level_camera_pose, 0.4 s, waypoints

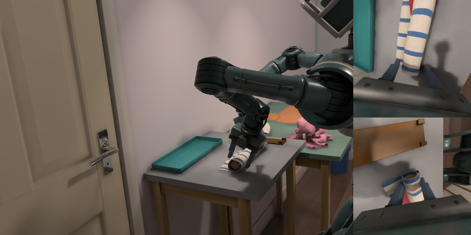R 273 536 1467, 29 90 -31, 75 -42 -51, 40. L 169 528 1277, -28 91 30, 76 40 -52, 61. Base. Camera 570, -3 27 96, 100 10 0
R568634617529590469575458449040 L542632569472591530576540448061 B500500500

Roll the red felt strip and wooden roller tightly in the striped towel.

R568634617546577457565437457028 L541634571453577543564564457028
